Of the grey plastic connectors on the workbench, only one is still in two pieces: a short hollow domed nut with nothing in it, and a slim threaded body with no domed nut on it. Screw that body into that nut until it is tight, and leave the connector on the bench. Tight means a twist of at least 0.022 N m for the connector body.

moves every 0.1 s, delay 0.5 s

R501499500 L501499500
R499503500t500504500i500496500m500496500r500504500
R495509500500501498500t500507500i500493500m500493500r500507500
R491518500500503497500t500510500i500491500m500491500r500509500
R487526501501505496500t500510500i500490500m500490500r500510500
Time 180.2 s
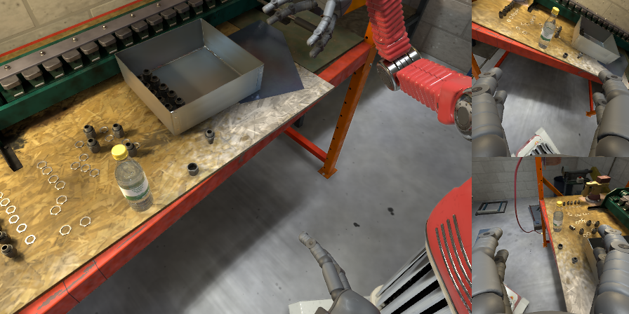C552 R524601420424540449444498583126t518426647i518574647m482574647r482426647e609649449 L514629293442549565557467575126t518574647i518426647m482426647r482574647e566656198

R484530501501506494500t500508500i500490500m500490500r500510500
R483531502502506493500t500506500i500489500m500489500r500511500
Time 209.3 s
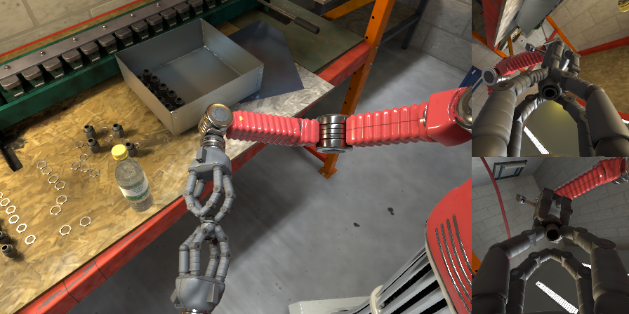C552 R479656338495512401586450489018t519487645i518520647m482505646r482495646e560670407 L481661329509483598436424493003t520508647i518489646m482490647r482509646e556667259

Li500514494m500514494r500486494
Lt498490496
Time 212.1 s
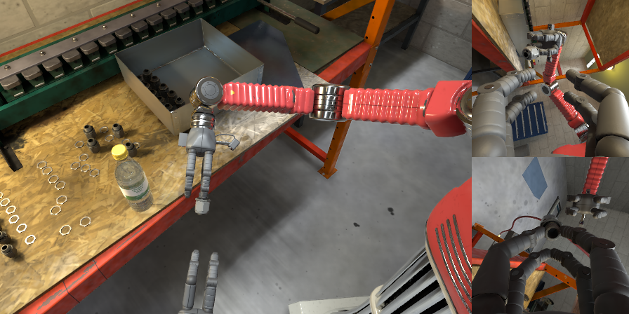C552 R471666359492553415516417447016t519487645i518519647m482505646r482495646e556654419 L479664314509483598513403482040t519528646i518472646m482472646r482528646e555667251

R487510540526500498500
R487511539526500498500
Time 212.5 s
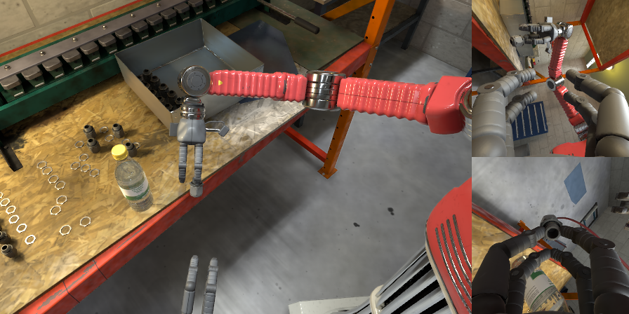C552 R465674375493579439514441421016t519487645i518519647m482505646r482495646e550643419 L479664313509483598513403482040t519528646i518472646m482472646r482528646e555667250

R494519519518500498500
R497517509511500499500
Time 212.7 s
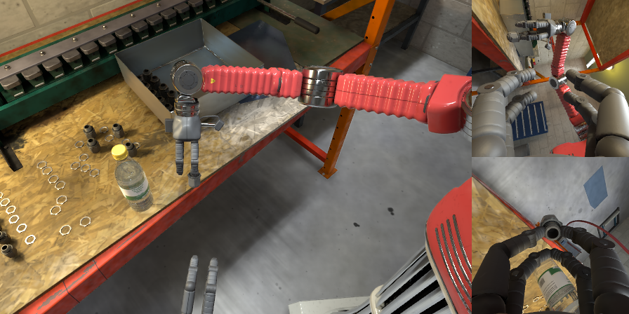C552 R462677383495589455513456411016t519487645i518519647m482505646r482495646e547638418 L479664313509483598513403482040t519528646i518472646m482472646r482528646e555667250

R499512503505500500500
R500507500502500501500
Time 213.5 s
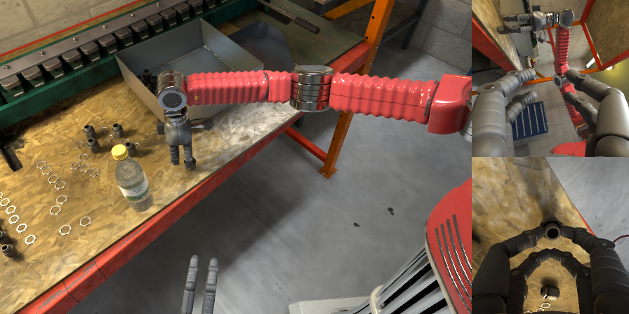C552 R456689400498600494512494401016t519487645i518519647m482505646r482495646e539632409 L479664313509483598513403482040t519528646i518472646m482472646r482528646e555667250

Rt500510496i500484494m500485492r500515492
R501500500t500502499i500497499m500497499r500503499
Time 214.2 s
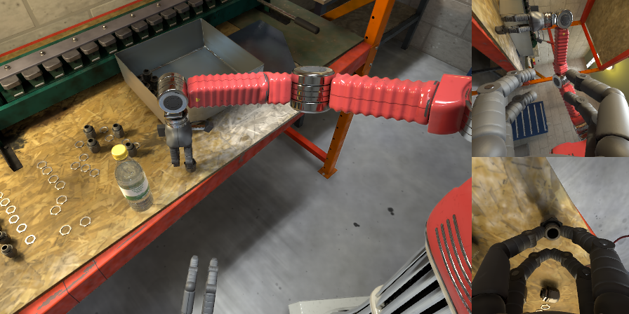C552 R456690400498600494512494401016t519487645i518519647m482505646r482495646e540633409 L479664313509483598513403482040t519528646i518472646m482472646r482528646e555667250

Rt500490501i500508500m500511500r500489500
R501496500t500484501i500510500m500517501r500483501
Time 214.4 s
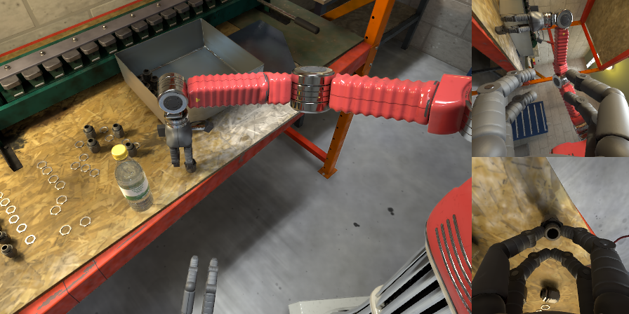C552 R456690400498600494512494401018t519486645i518520647m482506646r482493646e540633409 L479664313509483598513403482040t519528646i518472646m482472646r482528646e555667250

R501490500t500481501i500510500m500518501r500482501
R503480500t500490500i500506499m500513500r500487500
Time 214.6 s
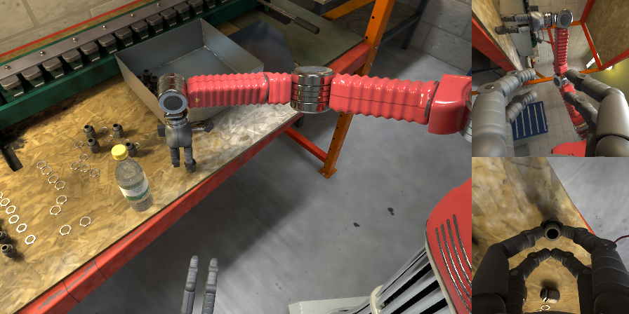C552 R456690400498600494512494401020t519485645i518521647m482507646r482493646e540633409 L479664313509483598513403482040t519528646i518472646m482472646r482528646e555667250

R505472499501500502500t500499501i500502500
R509469499503501506500t500505500i500499500e513501521
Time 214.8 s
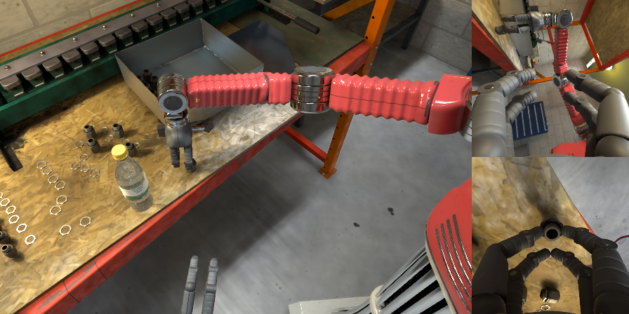C552 R456690400498600494512494401024t519483645i518523647m482509646r482491646e540633409 L479664313509483598513403482040t519528646i518472646m482472646r482528646e555667250

R512471498505501511500t500505500i500498500
R515474497506501513500i500497500
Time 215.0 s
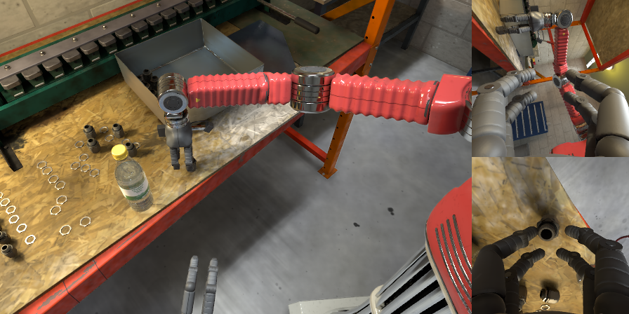C552 R456690400498600494512494401041t519473646i518529647m482519647r482481647e540633409 L479664313509483598513403482040t519528646i518472646m482472646r482528646e555667250

R516476496506501512500i500497500
R516481496505500509500
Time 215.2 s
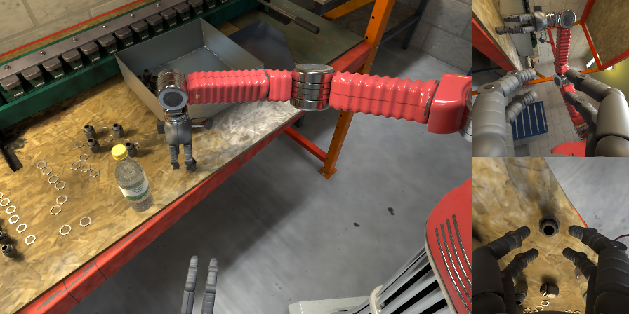C552 R457686400498600494512494401052t519465646i518533647m482527647r482473647e540632410 L479664312509483598513403482040t519528646i518472646m482472646r482528646e555667250

R511489497503500505500 L501499500
hold
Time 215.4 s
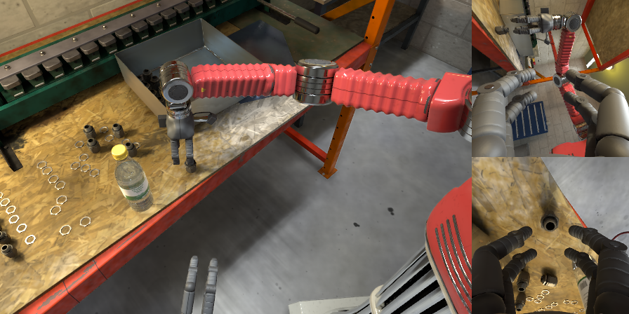C552 R458679399492600497511498401048t519469647i518533647m482529646r482471646e542632414 L479664312509483598513403482040t519528646i518472646m482472646r482528646e555667250

hold
hold
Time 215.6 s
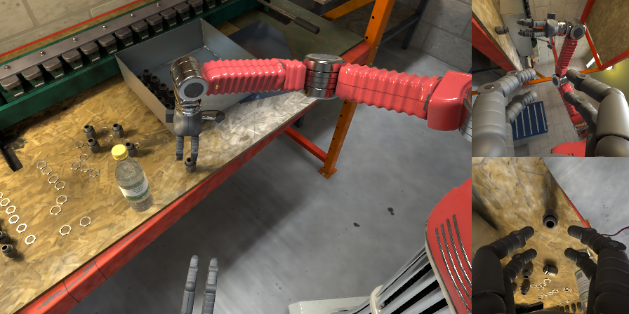C552 R461674399482598502511503401045t519471646i518531647m482529646r482471646e547633421 L479664313509483598513403482040t519528646i518472646m482472646r482528646e555667250

hold
hold
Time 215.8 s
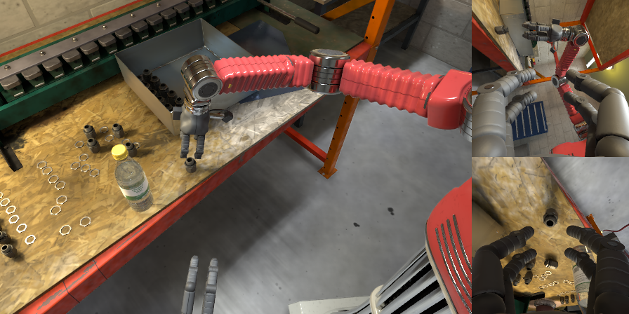C552 R464671398477597505510508401043t519471646i518530647m482529646r482471646e551633425 L479664312509483598513403482040t519528646i518472646m482472646r482528646e555667250

hold
hold
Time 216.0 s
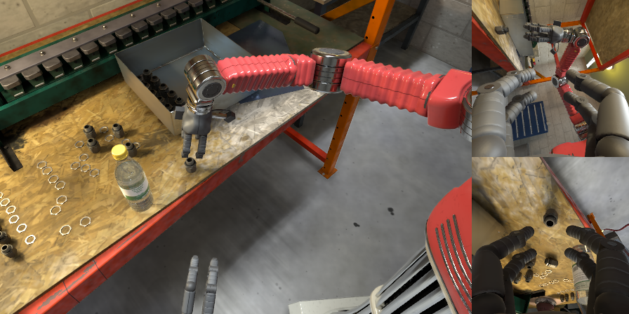C552 R464671398476597505510508401043t519471646i518530647m482529646r482471646e552633426 L479664313509483598513403482040t519528646i518472646m482472646r482528646e555667250

hold
hold
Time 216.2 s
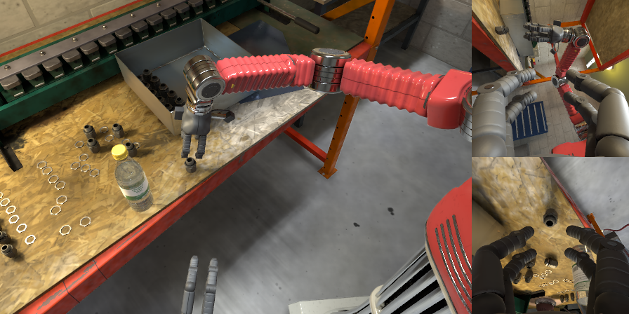C552 R464671398476597505510508401043t519471646i518530647m482529646r482471646e552633426 L479664313509483598513403482040t519528646i518472646m482472646r482528646e555667250

hold
hold
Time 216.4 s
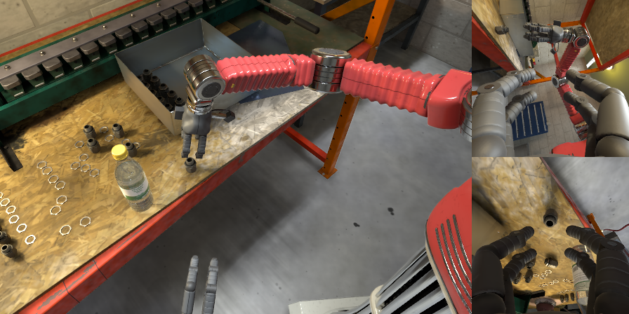C552 R464671398476597505510508401043t519471646i518530647m482529646r482471646e552633426 L479664313509483598513403482040t519528646i518472646m482472646r482528646e555667250

hold
hold
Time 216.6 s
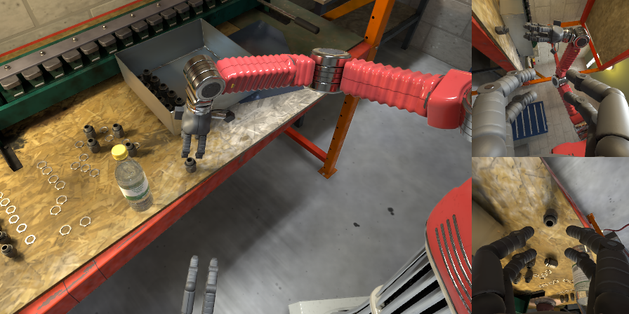C552 R464671398476597505510508401043t519471646i518530647m482529646r482471646e552633426 L479664313509483598513403482040t519528646i518472646m482472646r482528646e555667250

hold
hold
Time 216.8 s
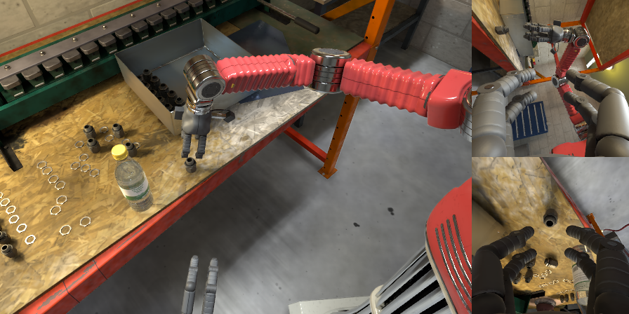C552 R464671398476597505510508401043t519471646i518530647m482529646r482471646e552633426 L479664313509483598513403482040t519528646i518472646m482472646r482528646e555667250

done
